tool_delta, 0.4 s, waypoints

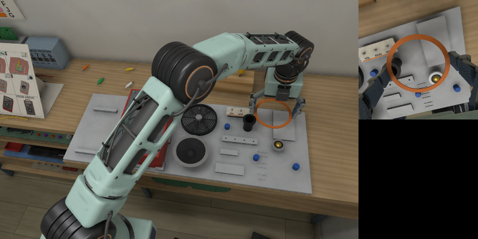R 249 755 530, 1 100 1, 98 0 -21, 121. Base. Camera 862, -7 82 57, 100 9 0

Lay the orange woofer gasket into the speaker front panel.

R457360481501499500496 B500500500
